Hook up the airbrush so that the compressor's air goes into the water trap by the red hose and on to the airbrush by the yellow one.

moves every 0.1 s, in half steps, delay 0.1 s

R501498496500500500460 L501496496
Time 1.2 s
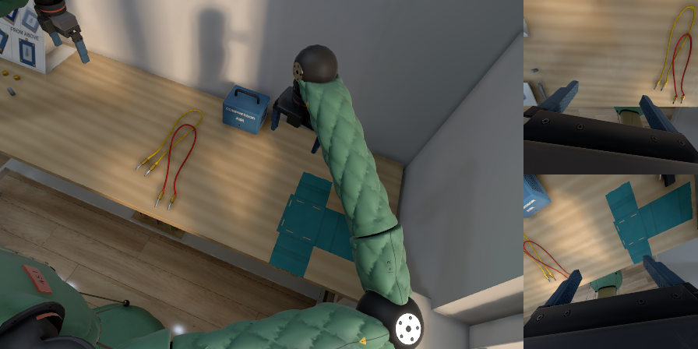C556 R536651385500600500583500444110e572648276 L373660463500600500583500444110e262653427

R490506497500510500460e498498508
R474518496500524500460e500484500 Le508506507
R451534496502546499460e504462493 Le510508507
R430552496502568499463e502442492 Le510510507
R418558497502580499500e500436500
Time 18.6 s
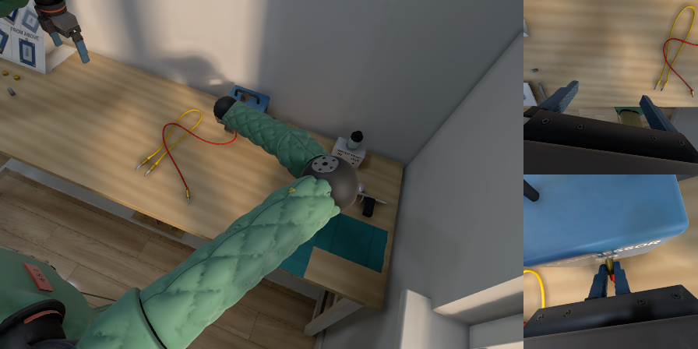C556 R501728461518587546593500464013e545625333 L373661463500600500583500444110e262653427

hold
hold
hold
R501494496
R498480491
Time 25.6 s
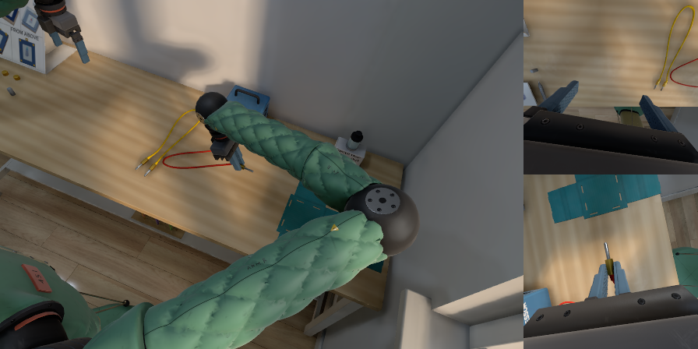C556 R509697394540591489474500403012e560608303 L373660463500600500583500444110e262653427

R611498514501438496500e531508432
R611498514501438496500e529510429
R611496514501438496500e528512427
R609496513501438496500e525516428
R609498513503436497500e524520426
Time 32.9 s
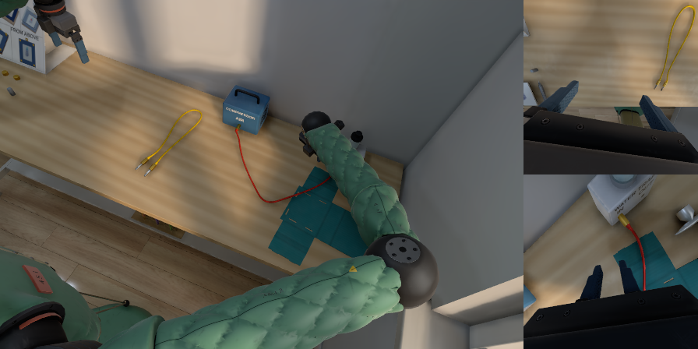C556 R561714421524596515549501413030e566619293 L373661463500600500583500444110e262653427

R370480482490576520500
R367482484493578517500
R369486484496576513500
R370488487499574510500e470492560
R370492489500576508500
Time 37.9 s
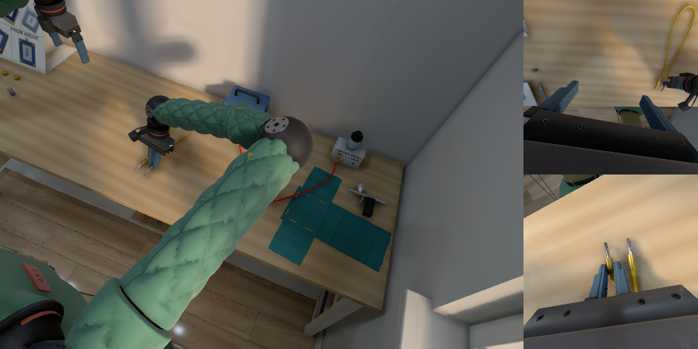C556 R430728413480593468415500553013e524617352 L373661463500600500583500444110e262653427

R548400456498478501500
R553398447498476501500
R562400445498474501500
R570404448496470501500
R583414452496468501500e537464444
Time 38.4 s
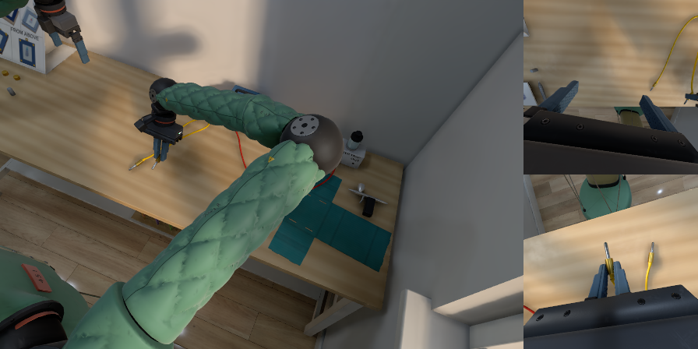C556 R446700400487592464405499532013e536603336 L373660463500600500583500444110e262653427

R597430455496466499500e537472444
R609448461496462499500e539486445
R622466469496460501500e539500447
R628482477496460501500e538508451
R633492481496460499500e534512454
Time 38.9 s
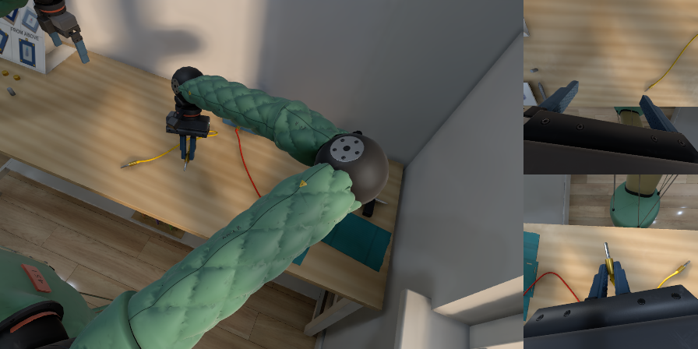C556 R475688391500591459400499498013e548598317 L373661463500600500583500444110e262653427

R630498484497462497500e531512457
R632498485497462497500e529514458
R631498487497460497500e527510458
R630502490499460498500e524512461
R632504497499458498500e522518467
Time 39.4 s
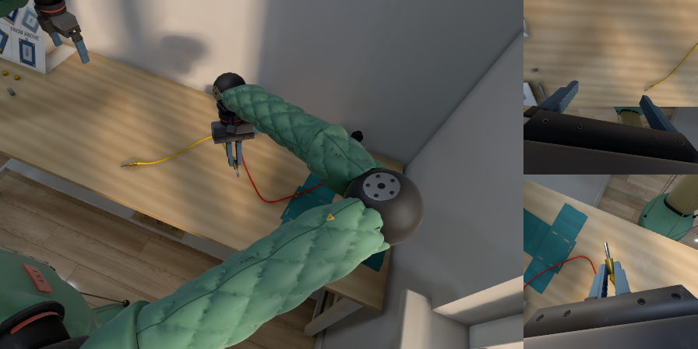C556 R510688388516590459407500463013e557599303 L373660463500600500583500444110e262653427

R632508504497454497500e519518472
R633512510497452497500e514516479
R631516516499450498500e513518483
R629518523499450498500e512520487
R629522530499446496500e511524493
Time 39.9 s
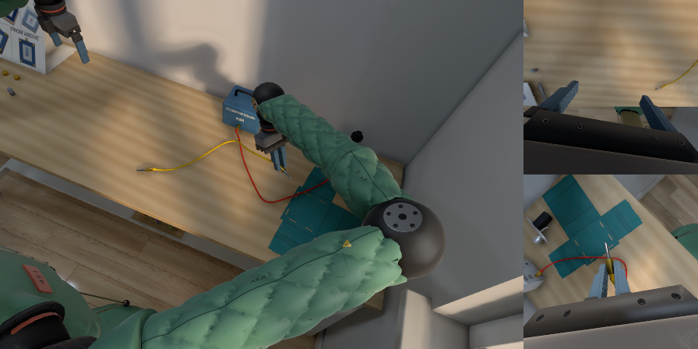C556 R544692392533589468431499427013e562602294 L373660463500600500583500444110e262653427

R625524535499446496500e507522498
R620528539499446496500e506524502
R621528544501444496500e508530502
R621530544501442496500e510536501
R613532540501436496500e512538495
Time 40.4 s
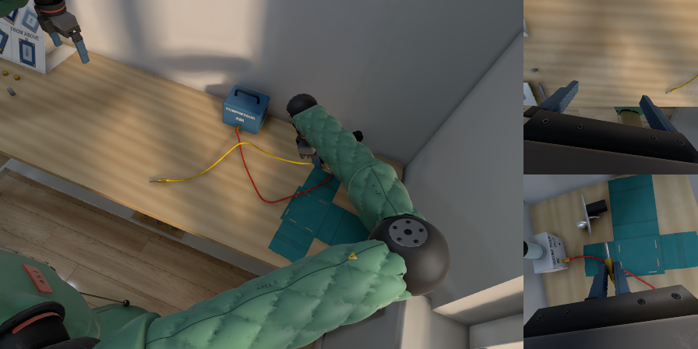C556 R576699403547588488475500403013e565608290 L373660463500600500583500444110e262653427

R606540536501422496500e516540480
R586544525502412499500e521542464
R563546512502406499500e524542449
R539546501502408499500e523546444
R523546494502408499500e520546446
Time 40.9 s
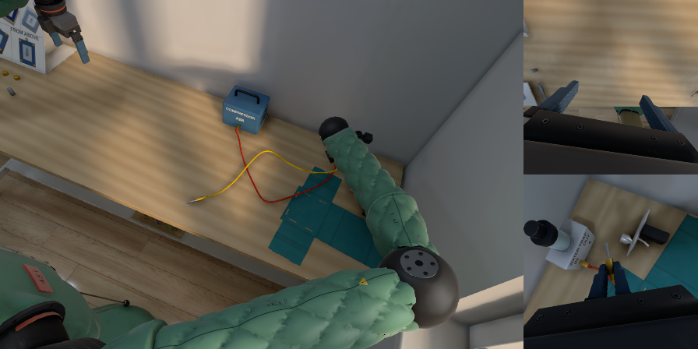C556 R596710408545587521543499410013e570617276 L373660463500600500583500444110e262653426

R512546493502414501500e515544455
R510548495502422501500e512546474
R509548498502432501500
R510546507502456501500
R510544515500478500500
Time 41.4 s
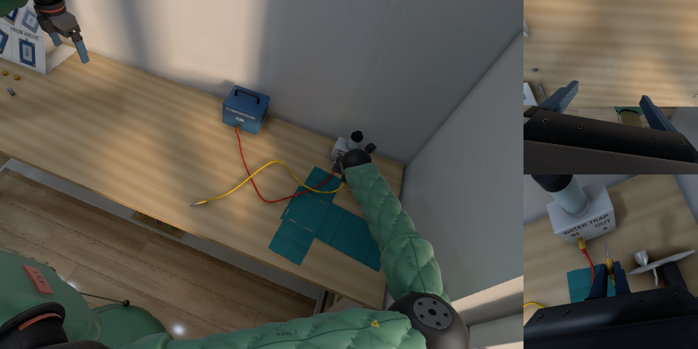C556 R599723408520587545591500459013e573627267 L373660463500600500583500444110e262653426

R506528514
R502512509
R499502502
hold
hold
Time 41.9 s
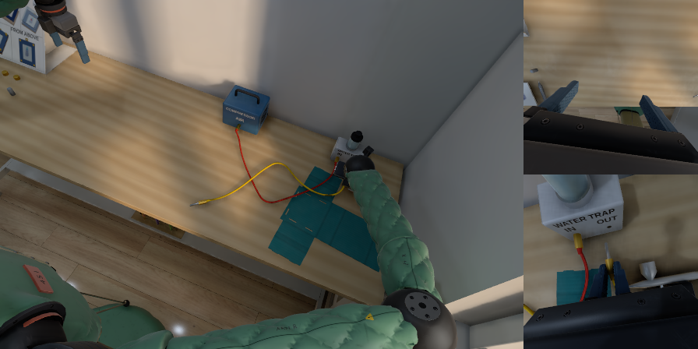C556 R600728411518587546593500464013e573629270 L373660463500600500583500444110e262653426

hold
hold
hold
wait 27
R505496497
R511496499
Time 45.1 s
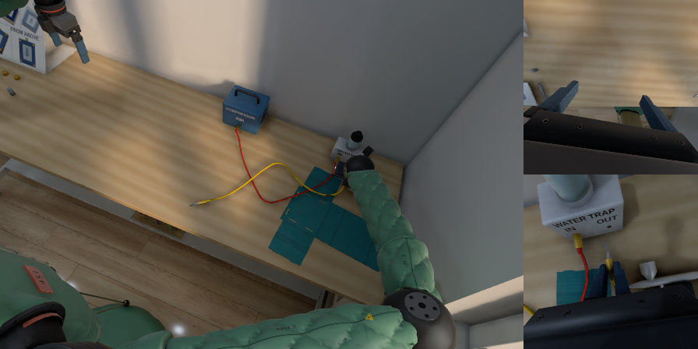C556 R601728411518587546593500464013e573629270 L373660463500600500583500444110e262653426

R515498500
R514498502
R510498503
R507498504
R507496506
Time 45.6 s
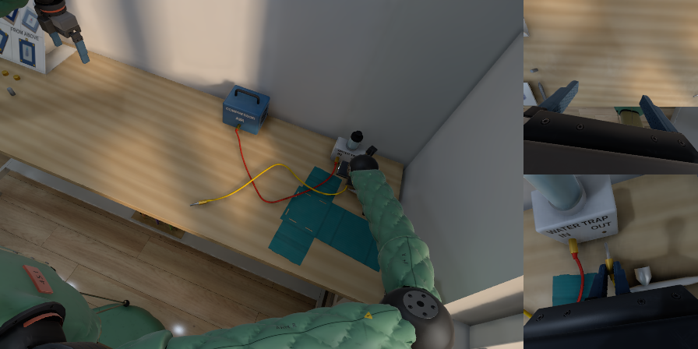C556 R604729412518587546593500464013e573630271 L373660463500600500583500444110e262653426

R505496510
R505496512
R505498512
R505498512
R505496512
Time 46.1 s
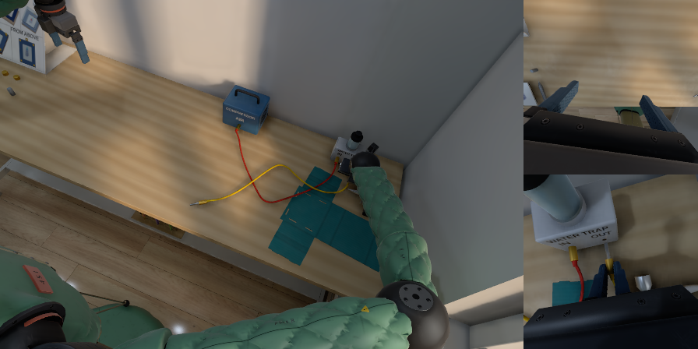C556 R606729416518587546593500464013e572631275 L373660463500600500583500444110e262653426

R505496512
R505496512
hold
R502498501
hold
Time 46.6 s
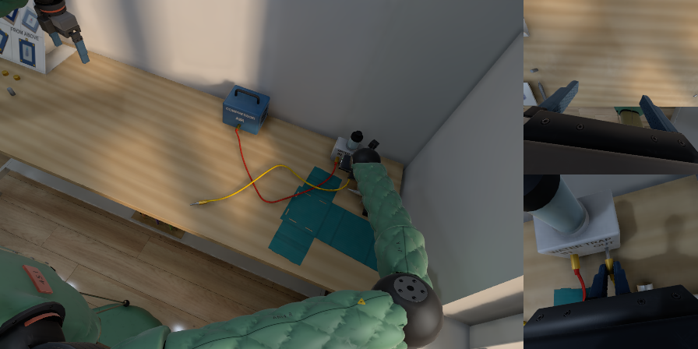C556 R607728418518587546593500464013e572632277 L373661463500600500583500444110e262653426

hold
R503498503
R505498510e493510531
R506498514e492510535
R508498517e492514535
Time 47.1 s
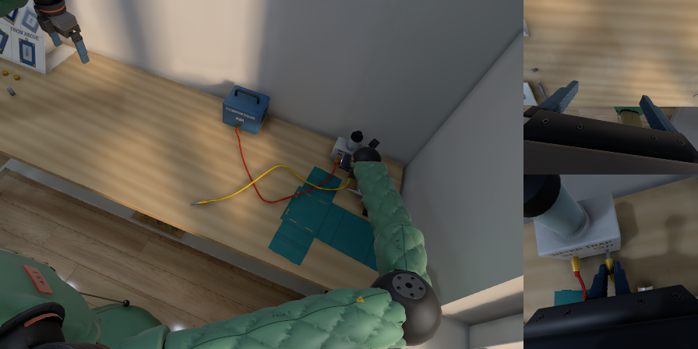C556 R607728420518587546593500464013e571632280 L373660463500600500583500444110e262653426

R506498514e493518531
R509498519502500499500e491516537
R512498524
R510498522
hold
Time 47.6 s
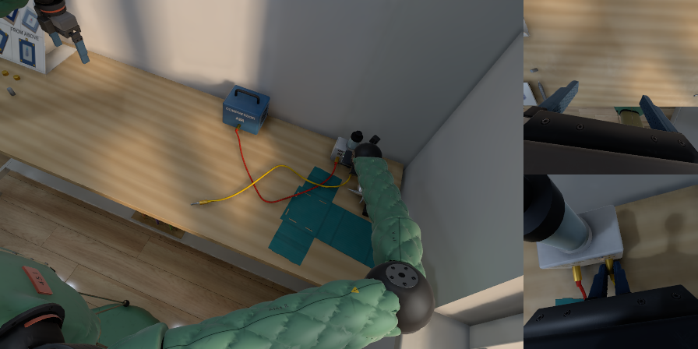C556 R609728423517587545593500464013e571633283 L373660463500600500583500444110e262654427

hold
R507498511
hold
R505498510
R502498501
R498498493
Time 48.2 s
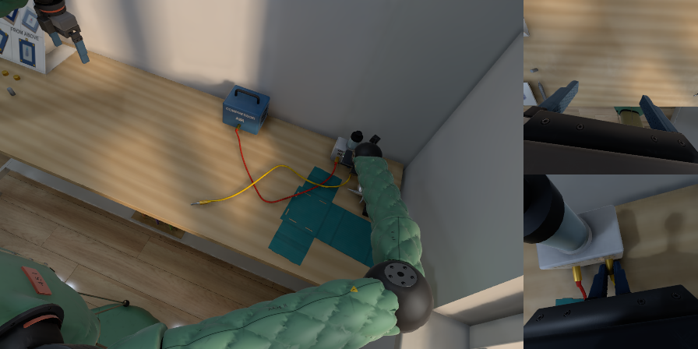C556 R609728423517587545593500464013e571633283 L373660463500600500583500444110e262654427

R498498491
hold
hold
hold
R497498495500500500522
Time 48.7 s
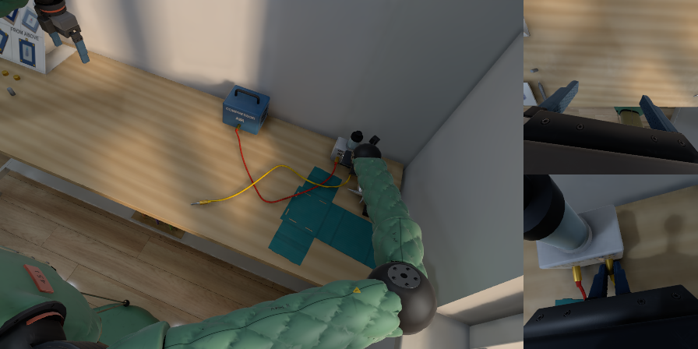C556 R608729423518587547593500464013e571632282 L373661463500600500583500444110e262653426

hold
hold
hold
R499496496
hold
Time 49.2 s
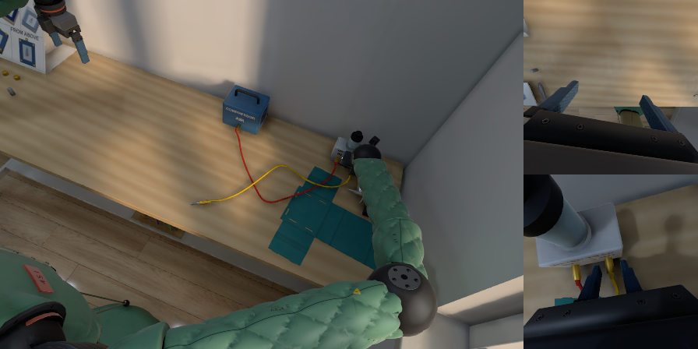C556 R608728422518587547593500464035e571632282 L373660463500600500583500444110e262653426

R499494496 L505498497
R497478491 L523504499502508499500e519500514
R491458483499504502500 L546512499507518496500e531496522
R471446473495524503500 L574520497511528493500e547510531
R450450464488546507500 L595528497512536489500e568532539
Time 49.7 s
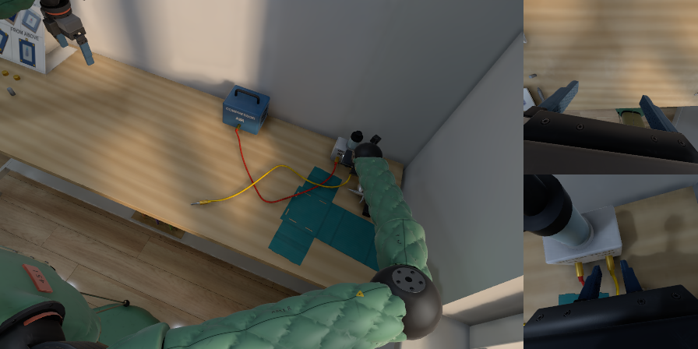C556 R605722419520588544590500457035e571626278 L382663463503600504575500434110e266653430

R431456465485564510500e492470519 L607532498512542487500e577536544
R421474464483576514500e491494531 L606534500510540486500e576538539
R413478464484584518500e485486544 L609532499510540486500e577538535
R404474463486588521500e483478551 L610530495509542484500
R399478460489590522500e485484545 L593526494508536486500
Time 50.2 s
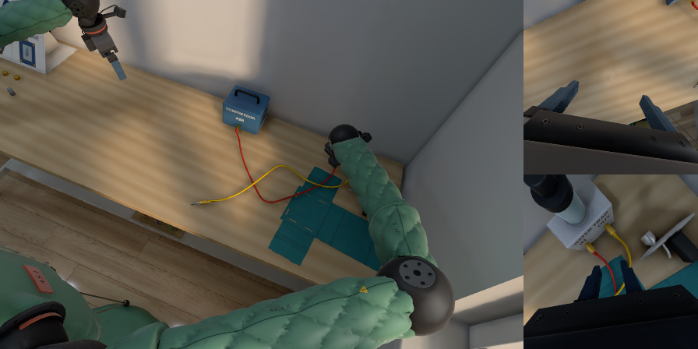C556 R584714410527595513541501409035e569617283 L412673463518598509545500411110e284661438

R401478462494590521500e487488538 L566516495505524489500
R398482464497590518500e488492532 L541508495502516492500
R396486463500590515500e490492526 L522502496501508496500
R398488466502592513500 L509500498
R395490467503596509500
